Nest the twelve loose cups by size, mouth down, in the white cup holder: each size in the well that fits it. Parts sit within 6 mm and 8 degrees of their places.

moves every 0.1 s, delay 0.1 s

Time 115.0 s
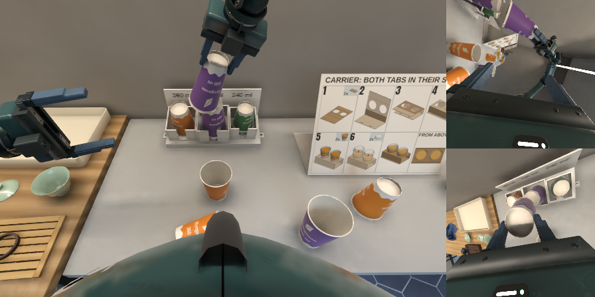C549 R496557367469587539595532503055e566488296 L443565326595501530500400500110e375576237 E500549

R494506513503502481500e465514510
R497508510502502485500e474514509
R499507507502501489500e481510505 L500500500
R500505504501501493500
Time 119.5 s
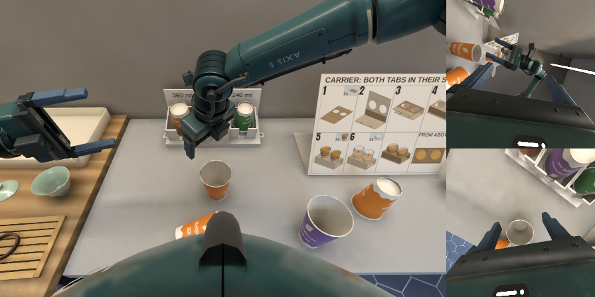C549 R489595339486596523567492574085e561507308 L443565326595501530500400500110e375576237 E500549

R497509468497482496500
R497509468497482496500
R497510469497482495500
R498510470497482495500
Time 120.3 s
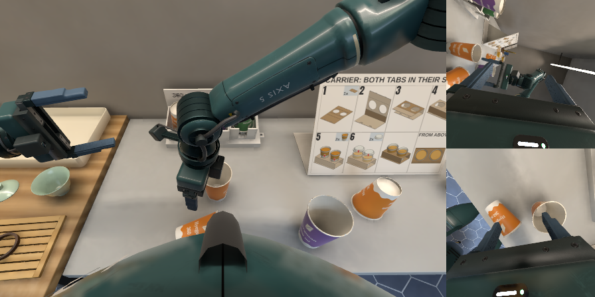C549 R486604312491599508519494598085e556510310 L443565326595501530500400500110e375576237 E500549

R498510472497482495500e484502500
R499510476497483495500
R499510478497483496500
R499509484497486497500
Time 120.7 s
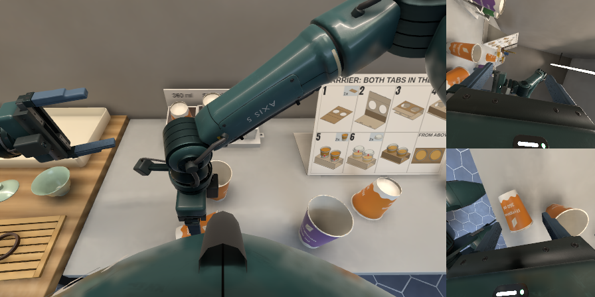C549 R485608301497600503492497600085e550512310 L443565326595501530500400500110e376576237 E500549

R499508489498490497500
R500505494499494498500
R500502497
hold
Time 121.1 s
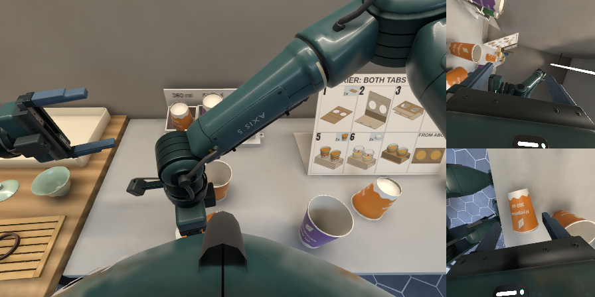C549 R485611297500600500479500598085e546515310 L443565326595500530500400500110e376576237 E500549

R500500500500500500500
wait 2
R499512502500500500497
R498524503500500500509
R499532502
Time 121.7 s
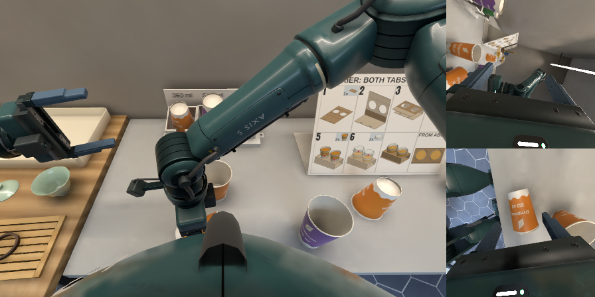C549 R485613297500600500479500598085e546516311 L443565326595501530500400500110e375576237 E500549

R500534501500501501497
R500530500500501501496
R500524500e496520502
R499520501500500500497e502522503
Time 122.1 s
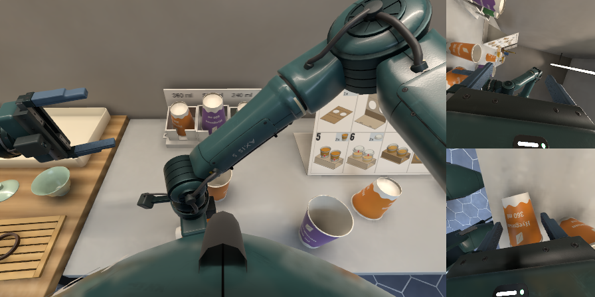C549 R484626298500600500479500598080e542525312 L443565326595501530500400500110e375576237 E500549

R500516500e501520502
R500509500501500500497e501510501
hold
R500500500500500500497
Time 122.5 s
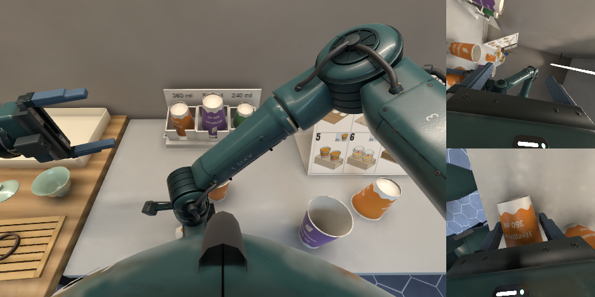C549 R484633298500600500479500598074e542533313 L443565326595501530501400500110e375576237 E500549

hold
R500500500500500500497
hold
R500500500500500500497
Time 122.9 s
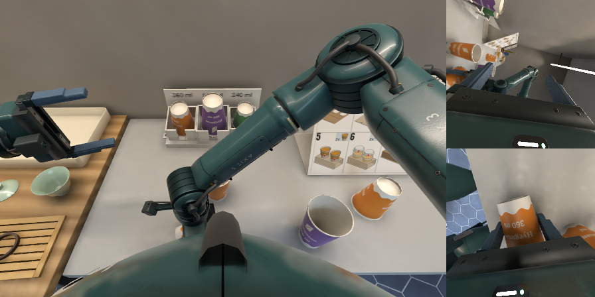C549 R484633298500600500479500598068e543533313 L443565326595501530500400500110e375576237 E500549

hold
hold
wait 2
L500500500501500500497
R500500500500500500497 L503498502504502501500
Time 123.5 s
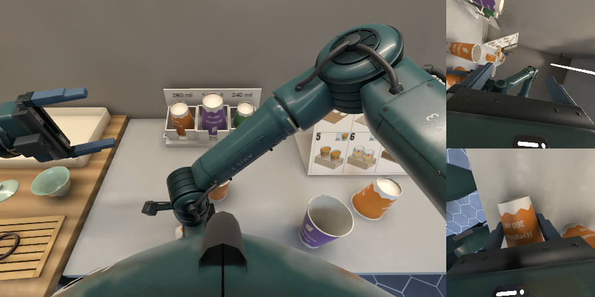C549 R484633298500600500479500598066e543532313 L443565326595500530500400500110e376576237 E500549

R500500500500500500496 L505496503506504501500
R500500500500500500509 L504497503505504501497
R500500500500500500497
L500499500500500500497
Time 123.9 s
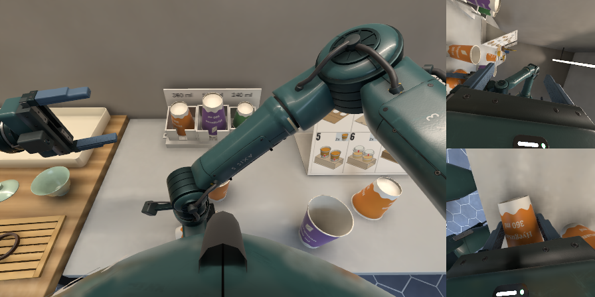C549 R484633298500600500479500598065e543532313 L445564327597500526502400494104e376577241 E500549

hold
L500500500500500500497
hold
L500500500500500500497
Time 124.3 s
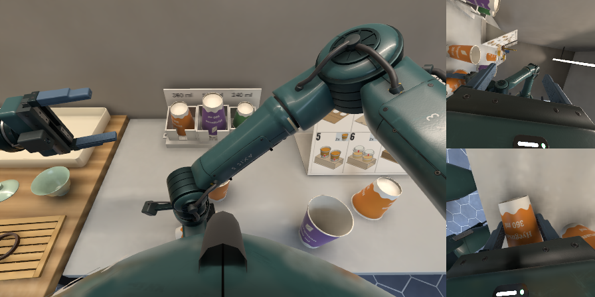C549 R484633298500600500479500598062e543532313 L445564327597500526502400494098e376577241 E500549

hold
L500500500500500500497
hold
R500499500 L502500501502502501497
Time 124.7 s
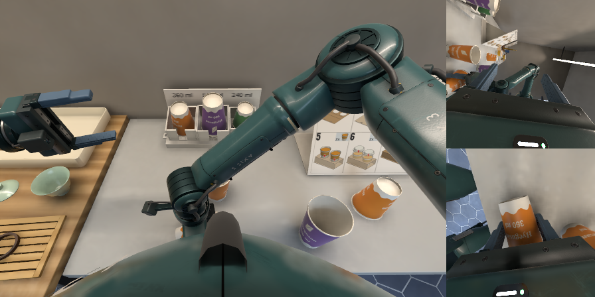C549 R484633298500600500479500598061e543532313 L445564327597500526502400494092e376577241 E500549

R500496499 L506498503507506502500
R500489500499500500500 L510497505512509504497
R500479500498500501500 L513496507514510504500
R499469501496502503500 L515497509514510504497
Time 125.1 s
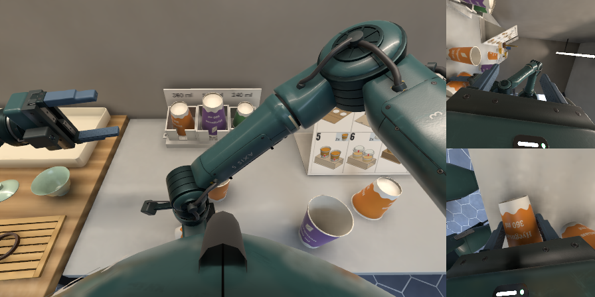C549 R484631298500600500479500598061e543531313 L447563329598501519504401484086e378578247 E500549

R498459502491506505500 L516498510514510504500
R497453505487508507500 L516498510514510504497
R496451509486509508500 L516498509514511504500
R495450512485509508500 L515499507514511505497
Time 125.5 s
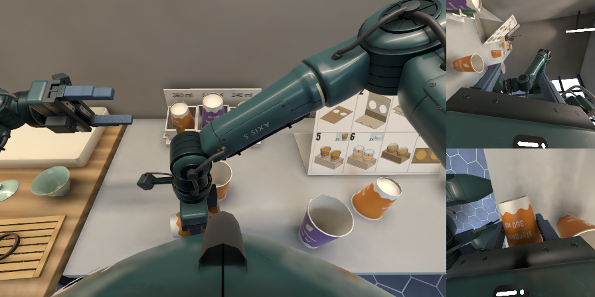C549 R483612299491599486487513598061e558525313 L454562333600505502505408461080e385581264 E500549

R495450516485509508500 L513500506514510505500
R495452519485509509500 L510501504513509504497
R494453522485509509500e517500498 L509501503510507503500
R493454525485509508500 L507501502507505502497
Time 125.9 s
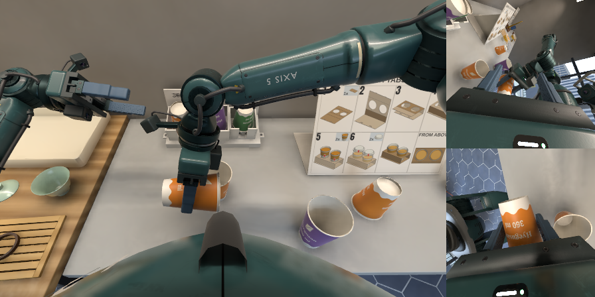C549 R482593305477593470497530595061e567525313 L459562335599511490503417444074e389581272 E500549

R493456528486509508500 L504500501504503501500
R493460531485509508500
R493465534485509508500 L500500500
R493475531487508508500
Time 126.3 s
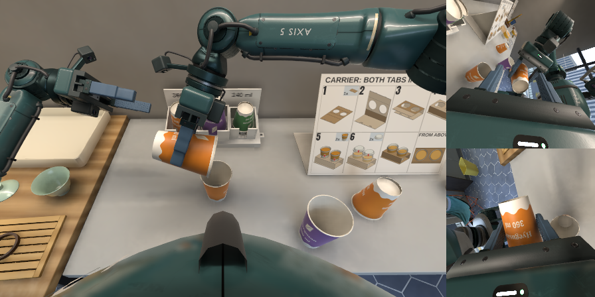C549 R479575317462581455504550587061e570526312 L461562336598514486502421439071e391581275 E500549

R494492523489506507500
R496505515492505504500 L500500500500500500504
R498507508496503502500
R499504503499501501500
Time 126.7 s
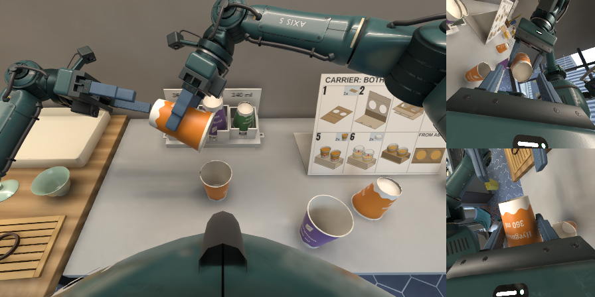C549 R477570328449568447507564576061e566532313 L461562336598514486502421439075e391581275 E500549

L500500500500500500497
hold
hold
hold
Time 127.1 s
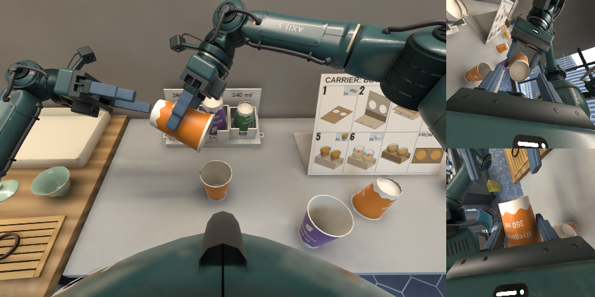C549 R477571328449568447507565576061e566533313 L461562336598514486502421439072e391581275 E500549

hold
L506504494501498501497
L513508489501496502496
L517508490
L518506494500499501497
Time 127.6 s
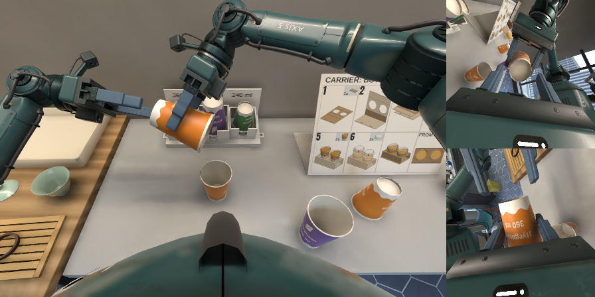C549 R477571328449568447507565576061e566533314 L466565333598516489506422438068e390582272 E500549

L518506496
L515505496500499500497
L509503497
L503501499500500500497
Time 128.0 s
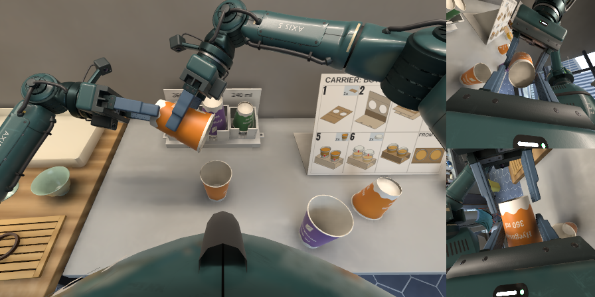C549 R477571328449568447507565576061e566533314 L472567331598516490507422438062e391584271 E500549

L500500500
L499499500500500500497
hold
L500500500500500500497
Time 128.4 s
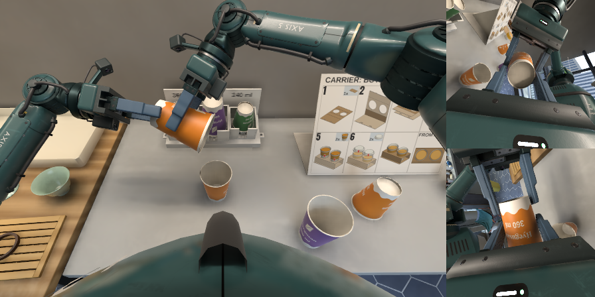C549 R477571328449568447507565576062e566532313 L472566331598516490507422438056e391584271 E500549

hold
hold
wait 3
R500500500500500500526 L501500500
hold
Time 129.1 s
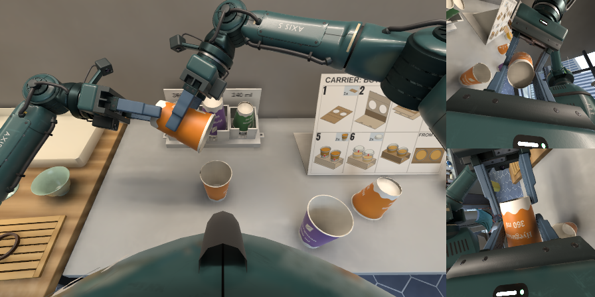C549 R477571328449568447507565576061e566532313 L472566331598516490506422438053e392584271 E500549

L501501500
hold
hold
R501498501 L499499500
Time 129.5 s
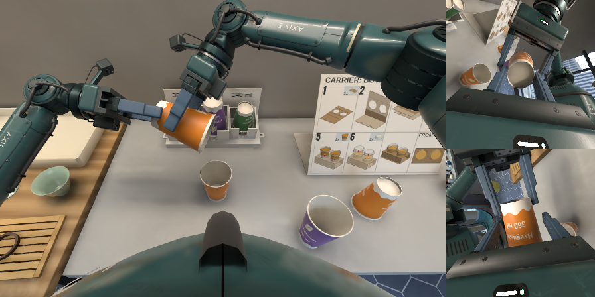C549 R477571328449568447507565576087e566532313 L472567331598516490506422438053e392584271 E500549

R507490507 L492497502501500501500
R514483514500500500511 L485496505502500504500
R519485515501501500500 L482497509505501509500
R520494512502503498500 L483498512508501514500
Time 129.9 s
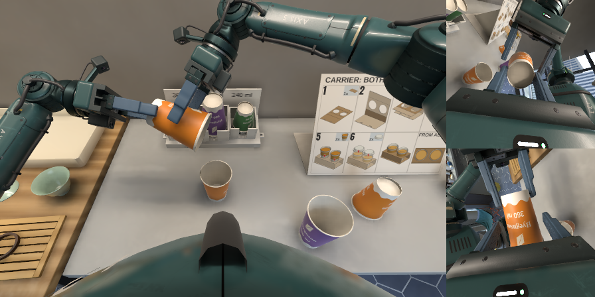C549 R480567331449568447507565576088e567531313 L469566332598519490508423437053e390582272 E500549

R517510504506506495500 L486498517510501516500
R512523497509509493500 L489498521510501517500
R510530494511512492500 L493500525510501517500
R510531494512513491500e523487492 L497501527510501517500
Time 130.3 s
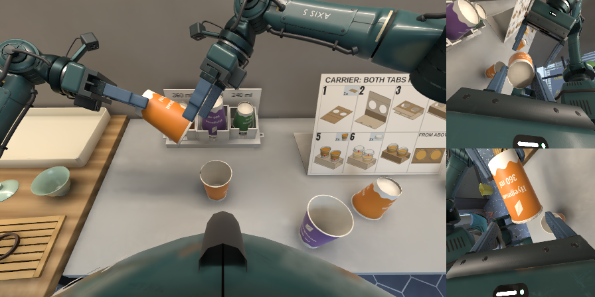C549 R487571333449576460520556581098e578528311 L462565340590544493525437426053e390572282 E500549

R510531493511512491500 L500502528510500517500
R509530493511512491500 L502502527510500517500
R509530494511512491500 L504503527510501517500
R510529494512513490500 L505504527510501517500
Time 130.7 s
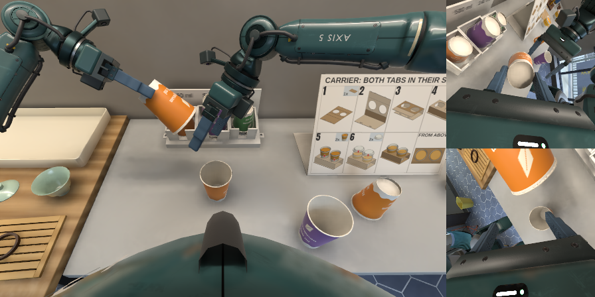C549 R491583330454586480539540583098e583524309 L462566350578563499536454419053e393566289 E500549

R510529494512513490500 L505505527510500517500
R508528495512512491500 L506505526510500517500
R507526497511512491500 L507505526510501517500
R507522498511512491500 L507506526510501517500
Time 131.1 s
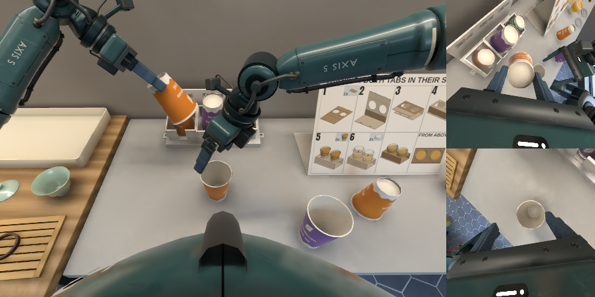C549 R495595328465593503557519580098e582516307 L464568362560579508543476413053e400558298 E500549

R506517499509510492500 L506508524510501517500
R504513499507508494500 L505508522510500517500
R502508500504505497500 L504509519510500517500
R501503500502502499500 L503509516510501516500
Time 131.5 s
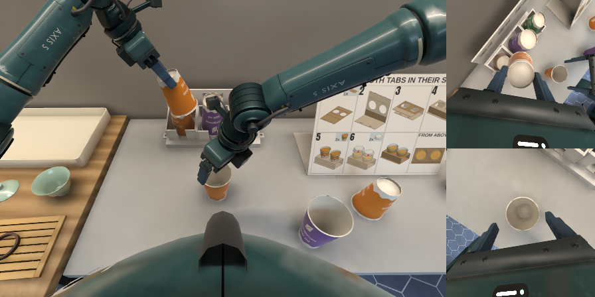C549 R497603327477595520570502572098e573510308 L467571372539590520545500411053e408552305 E500549

L502509512509501513500
R500500500 L501508508506500510500
L500505504503500506500
L500502502502500502500
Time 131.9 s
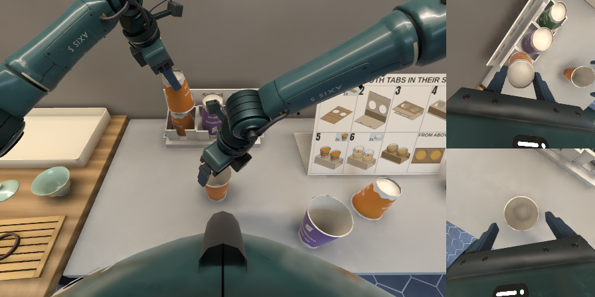C549 R497604327478595522571500571098e572510308 L468575377521593530542520411053e412550307 E500549

hold
hold
hold
hold
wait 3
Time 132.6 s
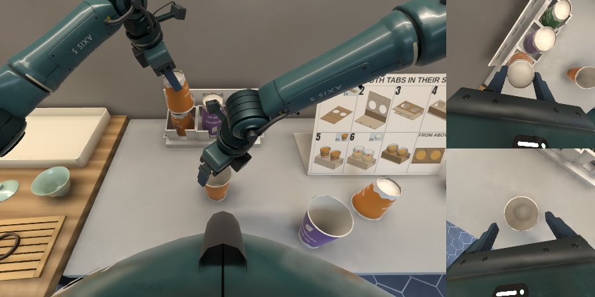C549 R497604327478595522571500571098e572510308 L468575378519593532541522412053e412550307 E500549

hold
R498510504500500500497e493502502 L496508499502500501500
R496518507500500500496e489510505 L492518498504499501500
R495520506 L493528502
R495517504500500500497 L497532507
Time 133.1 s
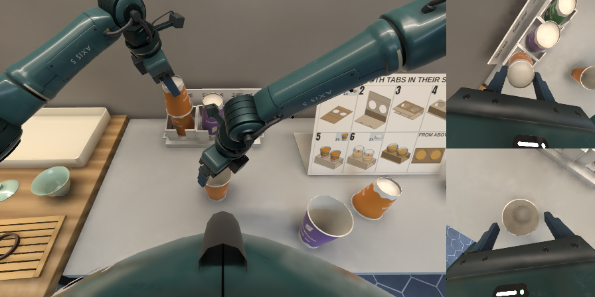C549 R496609329478595522571500571094e569513310 L465582378518592536542526413053e409554305 E500549

R497516504 L500534509
R497513503500500500497 L500533509
R498508501 L500528509
R499502501500500500497 L500523508
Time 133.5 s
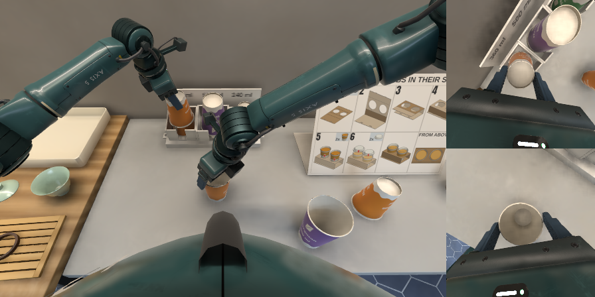C549 R495614330478595522571500571088e567517311 L465594381518592535542525413053e410558304 E500549

L500518507
R500500500500500500497 L500516505
L499512503
L499506502500499500520
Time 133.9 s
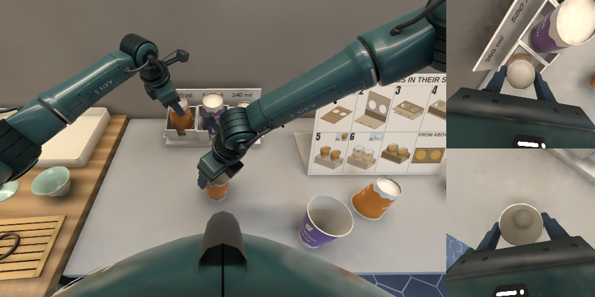C549 R494615331478595522571500571083e566517311 L465601384518592535542525413056e412561304 E500549

hold
R500501500500500500497
R500500500500500500496
R500500500500500500509
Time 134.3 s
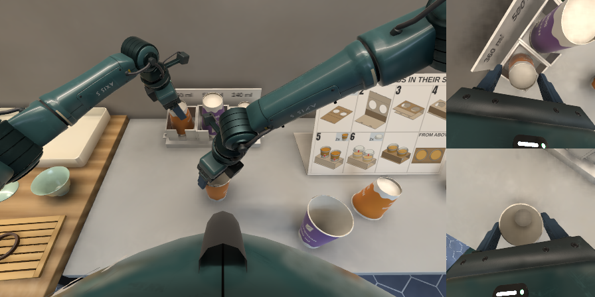C549 R495615331478595522571500571081e566517311 L465602384518592535542525413076e412561304 E500549

R500500500500500500497
hold
hold
hold
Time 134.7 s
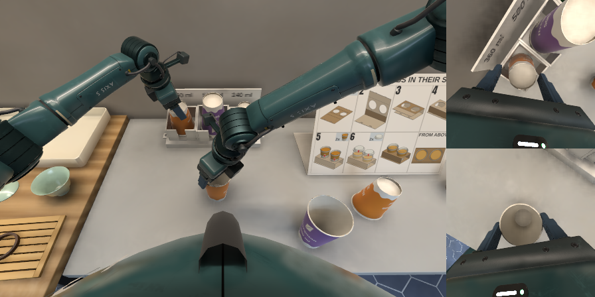C549 R495615331478595522571500571079e566517311 L465602384518592535542525413076e412561304 E500549

hold
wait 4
R500497500500500500497 L500487496e499499500
R500493500500501500496 L501474492500500500497
R501487500499501501509 L503474489498499497496
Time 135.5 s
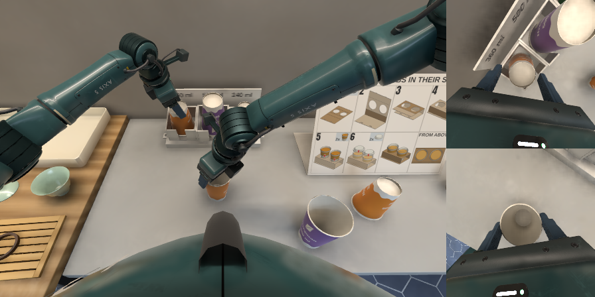C549 R495614330478595522571500571077e566517311 L465598383518592535542525413075e412561304 E500549

R502483500497502503497 L506482486495497493500
R504483500494504506500 L509488483492495489500
R507485498491507510500 L511490481490494486500
R508485497490508512496 L512490480489494485500
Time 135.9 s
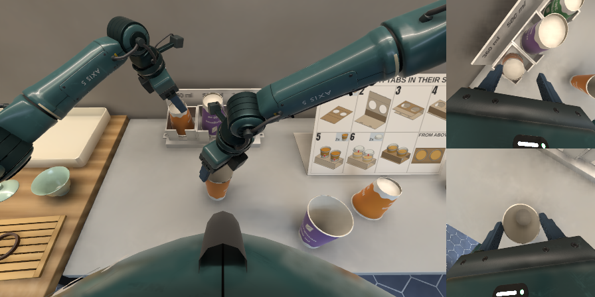C549 R496607330473595517574509567075e572515310 L468591376527592529549513414072e410560303 E500549

R510485498489508513509 L512490480489494485500
R511483499490508513497 L512491479489494485500
R512483499490508513500 L511491480490493486500
R512483498491508514500e534510485 L511490480490493486500
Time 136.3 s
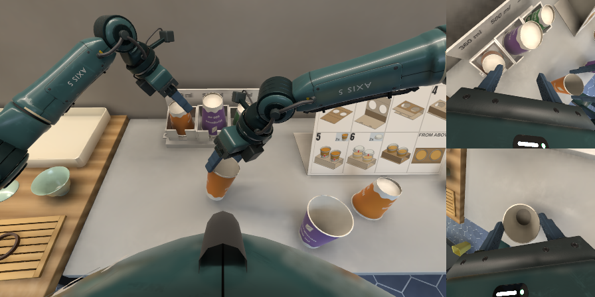C549 R500601330457590508577533554073e587518306 L473587368545587518557488419072e407563301 E500549

R512483499491508514496 L512490480489494485500
R513482499491508514509 L512491480489494485500
R512483499491508515497 L512491481490494485500
R513483499492508515496 L512490481490494485500
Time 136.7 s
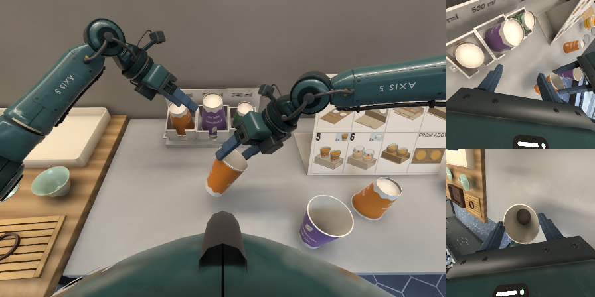C549 R506593329439580503574555539071e602524298 L478583359561578511560463429072e405567297 E500549

R513483500493508515509 L512490481489494485500
R513482500493508515497 L511490481489493486500
R513482501494508515500 L511490481489493486500
R514482501494509516500 L512490481490494485500
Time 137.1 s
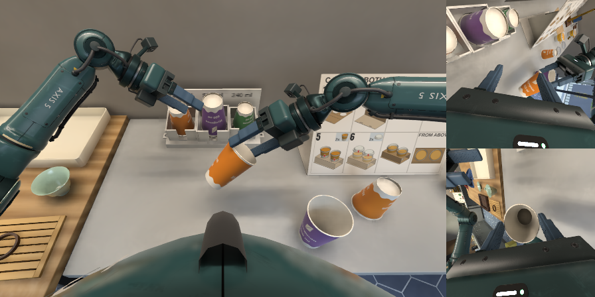C549 R512586329424564503563574524071e614531289 L483578351576565507556441442072e402573293 E500549

R514482501495509516509 L512490482490494485500
R514482501495508516497 L512490482489494485500
R514481501496508516509 L511490482489494485500
R514482502497508517500 L511490482490493486500e500519482
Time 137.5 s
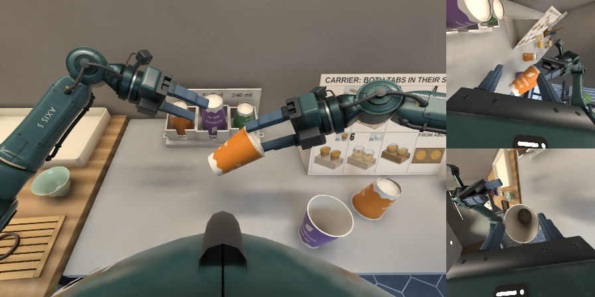C549 R518578329411545510546588511070e623539278 L488574343588548505545421458072e400579286 E500549

R514482502497508517500 L511490483490493486500e501519482
R513483502497508517500 L512490484490494485500
R512484502498508517500 L512491485490494485500
R511486502498508516500 L511491485489493485500
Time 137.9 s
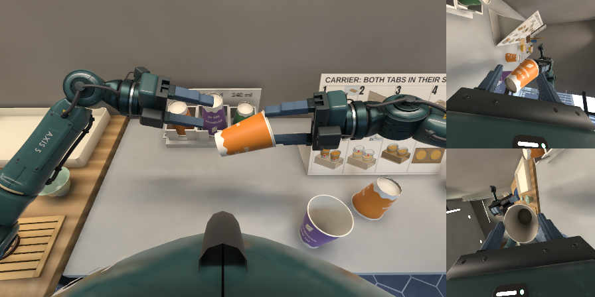C549 R524570330404520521521598502070e629546265 L494569335596527510528407477072e400588277 E500549

R510487502498508516500 L510492487489493485500
R508489502499507514500 L509493490490494485500
R507492502500505510500 L508493492491494486500
R505495501500503505500 L507495494492495488500
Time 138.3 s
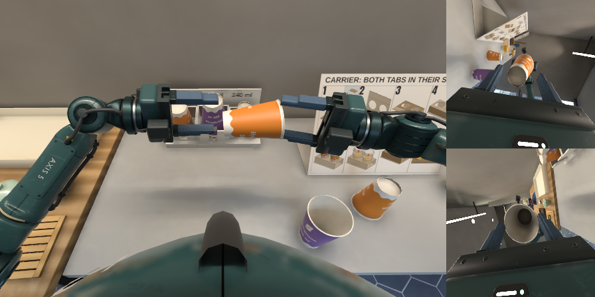C549 R528566331405503530504600500070e630549260 L497566331598510516511401492072e402593271 E500549

R502498500500501503500 L506497496494496492500
L505498498496498495500
hold
hold
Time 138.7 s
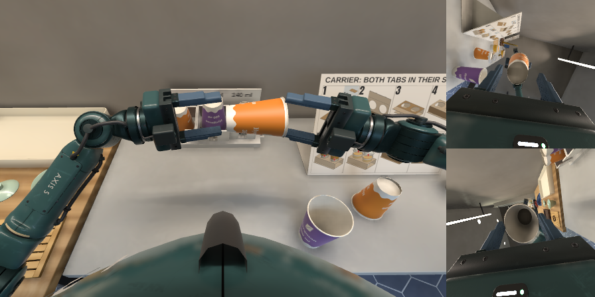C549 R528565331405500531500600500070e630551258 L499564329598500520500400500072e404597266 E500549

L500500499500500500500
hold
L500500500
R500500500500500500509 L501501500500500500497
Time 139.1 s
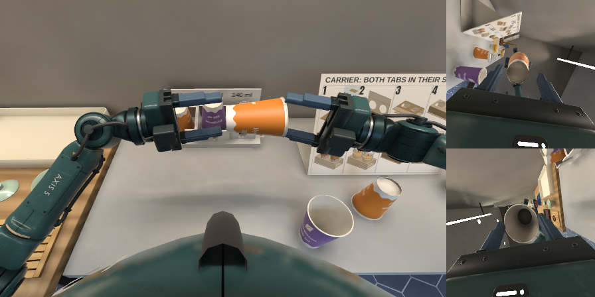C549 R528565331405500531500600500070e630551259 L499564329598500520500400500072e404598266 E500549

L506503497501499498509
L513505494501498497497
L518504495
L519501498500500499500
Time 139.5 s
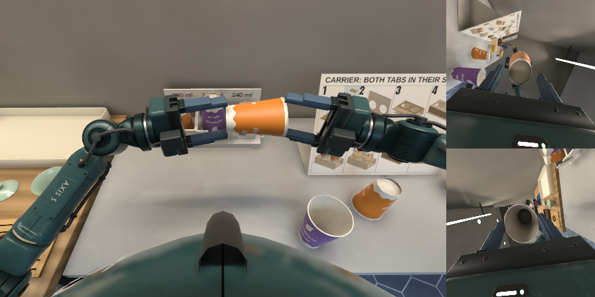C549 R528565331405500531500600500070e630551259 L503566328598497522498400499067e406599264 E500549

R500500500500500500509 L512500500500500499497
hold
L500500500500500500497
hold
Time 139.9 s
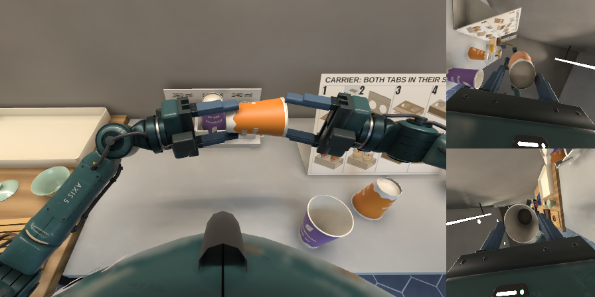C549 R528565331405500531500600500070e630551259 L507566327598496522497400499060e409600265 E500549

R500500500500500500509 L500500500500500500497
hold
L500500500500500500497
hold
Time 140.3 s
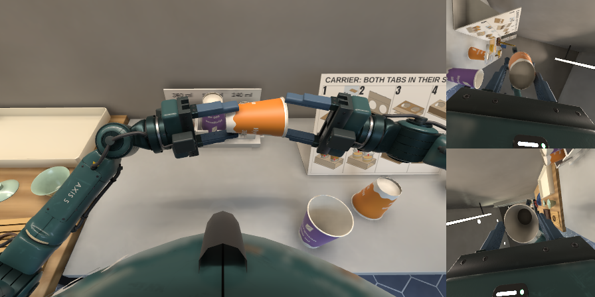C549 R528565331405500531500600500070e630551259 L507566327598496522497400499054e409600265 E500549

R500500501500500500509
hold
R500500500
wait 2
R500500500500500500509
